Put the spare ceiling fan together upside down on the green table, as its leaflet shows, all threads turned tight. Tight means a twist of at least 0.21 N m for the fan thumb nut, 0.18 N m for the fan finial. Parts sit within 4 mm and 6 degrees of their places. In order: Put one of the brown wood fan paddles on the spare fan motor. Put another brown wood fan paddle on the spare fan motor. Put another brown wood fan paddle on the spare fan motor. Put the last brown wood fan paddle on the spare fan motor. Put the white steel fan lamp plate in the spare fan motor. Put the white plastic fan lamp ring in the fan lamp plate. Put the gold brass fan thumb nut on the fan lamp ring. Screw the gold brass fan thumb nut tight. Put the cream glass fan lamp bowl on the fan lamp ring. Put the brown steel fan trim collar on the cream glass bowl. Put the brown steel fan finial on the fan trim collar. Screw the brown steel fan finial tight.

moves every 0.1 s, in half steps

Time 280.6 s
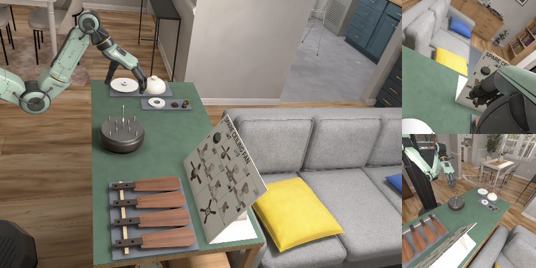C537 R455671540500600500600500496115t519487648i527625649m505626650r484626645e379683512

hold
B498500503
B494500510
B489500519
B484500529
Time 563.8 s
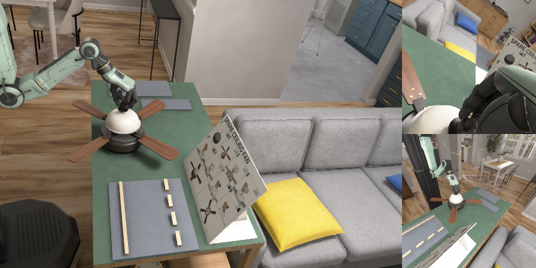C537 R452701549500600500600500490018t519537649i531574650m508575650r487550570e352689524

R500500498500576500500
R500500498498580500500
R500498498498578500500
R500498498500548500500
R500498498500516502500
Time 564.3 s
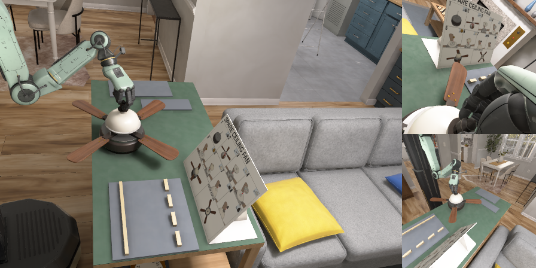C537 R452701550501600500574499433018t520537649i531574650m508575650r487551567e362687530

R498498498
hold
Rt500513496i499493498m500493498r500501500
R498498498500496500500t500505499i500498499m500498499
Rt500499500i500501500m500501500r500499500
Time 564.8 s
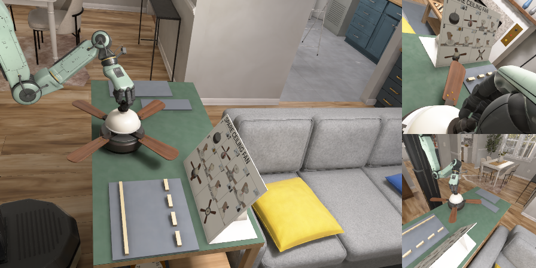C537 R452701549500600500573500431019t520537649i531574650m508575650r487551567e363687531

R498500498500494500500r500499500
R500500498500492500500t500499500i499501500m500501500
R500500500500488500500
R500500500500478500500t500498500i500503500m500503500
R500500500500452500500t499494500i500507500m500506500r500499503
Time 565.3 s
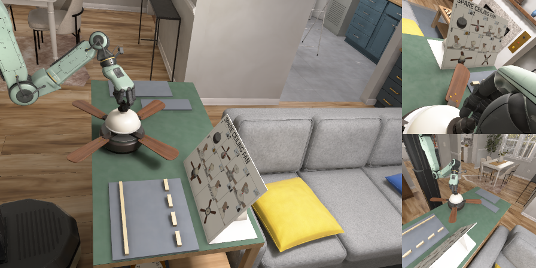C537 R452701549500600499580500440023t520534649i530577650m508577650r487550567e361688529

R498500500500430500500r500499506
R498500498500424500500t500497500i500504500r500499506
R500500498502426500500r500499507
R500500500502426498500m500501500r500499506
R500500502502428498500
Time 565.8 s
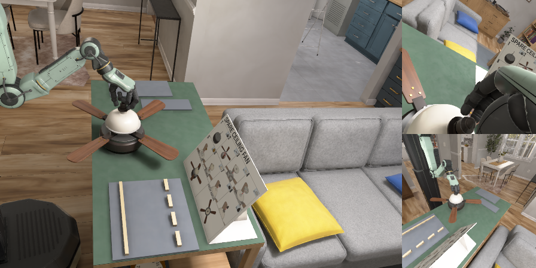C537 R452701549499600499600501504034t519529649i531583650m508582650r487548577e352689523

R500498500500430500500r500500503
R500498500500428500500
R502500500502426500500
R502500500502424500500
R500500500502422500500
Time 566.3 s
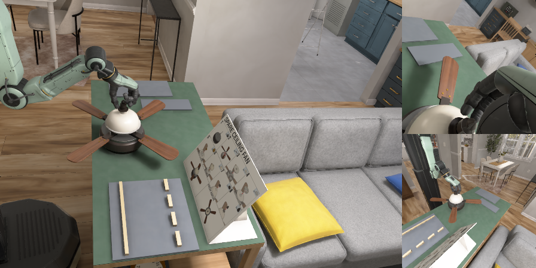C537 R452701549500600499578501562034t520529649i531583650m508583650r487548580e360688523

R500500500502416502500
R500498498500418502500
R502498498500450502500
hold
hold
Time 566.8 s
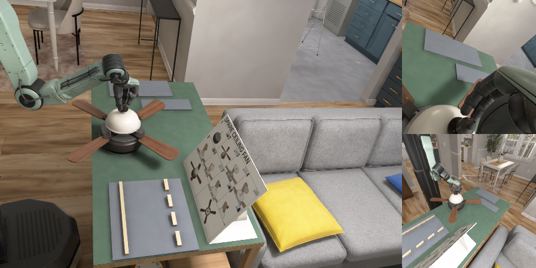C537 R452701549500600499529501596034t520529649i531583650m508583650r487548580e374686522

hold
hold
Rt500503500i500498500m500497500
R500500500500502500500t500506500i500495500m500494500
Rt500506500
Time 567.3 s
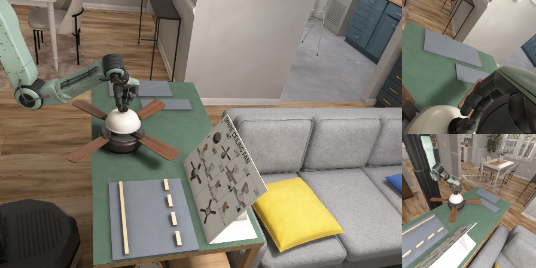C537 R452701549500600499529501596029t520532649i531581650m508580650r487548580e373686522

R498500500500502500500t500506500i500495500m500494500
R500500500500504500500t500505500i500495500m500494500
R500500500500506500500t500500499i500495500m500499500
R500500500500508500500i500495500
R500500500500516500500t500507498i500499499m500496498
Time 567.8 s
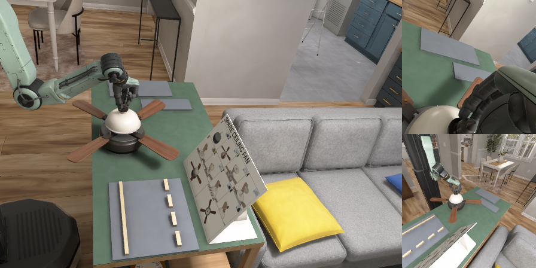C537 R452701549500600499533501594021t519535649i531575650m508576651r487548580e372686522

R500500500500546500500t501514497i499497498m500492497r500500497
R500500500500574500500t501514497i499497498r500500496
R498500502500582498500t502514497i499495499
R500500502500580498500t502515496i499493498m500492497r500500496
R500500502498576498500t503517495i499492498m500491497
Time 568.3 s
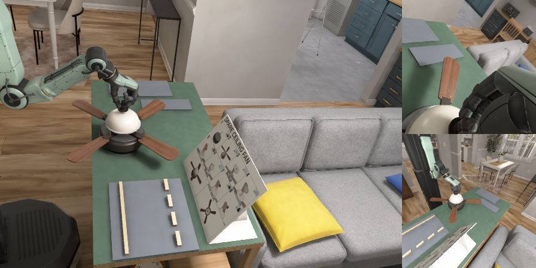C537 R452701549499600500582501557018t518538649i531574650m508575650r487548575e358688523

R500500502498574498500t503519494m499490496r500500497
R500500500500572498500r500501497
R500500500500570498500r500501497
R500500500498570500500i498492497r500501497
R502500500498572500500
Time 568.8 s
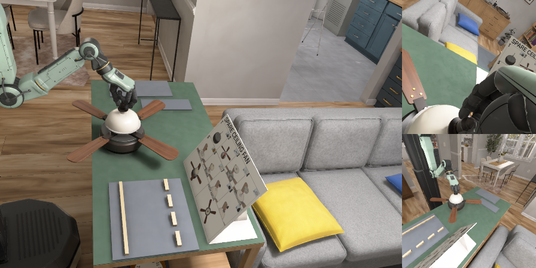C537 R452701549500600500600500492017t519538648i531575650m507574650r487550570e352689524

R502500500500574500500t503518495i498491497r500501498
R500500500500580500500
R500500500498580500500
R500498500498552500500r500501499
hold
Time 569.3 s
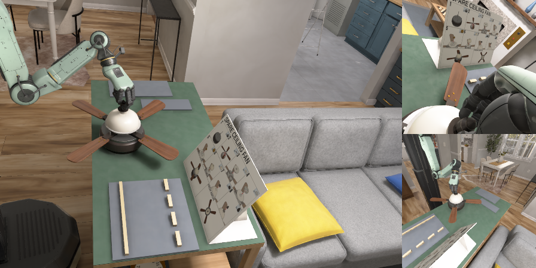C537 R452701550501600499574499433017t519538649i531575650m507574650r487551568e362688530

R500500498500502502500
hold
Rt502515496i499493498m500493497
R500500498500498500500t501506499i500497499m500497499
R500500498500496500500t499500500i500501500m500501500
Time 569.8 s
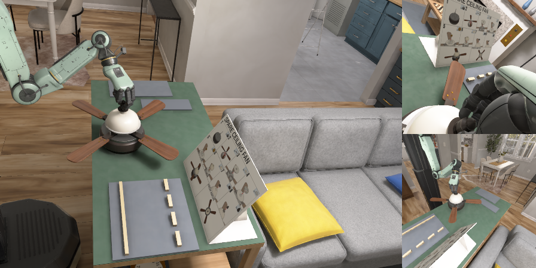C537 R452701549500600499572499431018t520538649i531575650m507574650r487551568e363687531

R500500498500494500500t500500499
R500500500500494500500t500500499i500501500m500501500
R500500500500488500500t500500499i500501500m500501500
R500500500500478500500t500498500i500503500m500503500
R500500500500456500500t500494500i500506500m500508500r500499503
